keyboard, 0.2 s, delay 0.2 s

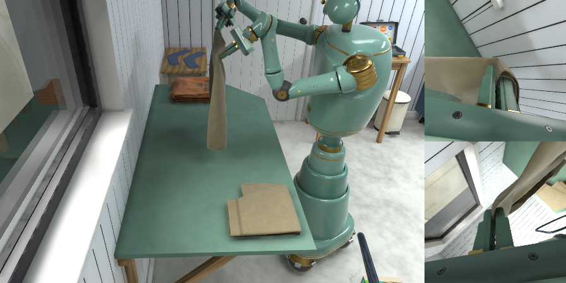R 30 478 1712, -39 46 -80, 54 82 21, 4. L 45 502 1414, -81 59 -2, -48 -62 62, 3. Base. Camera 1039, 0 55 83, 100 0 0

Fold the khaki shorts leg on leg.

R> z2 L> w1 k6 e4 x3
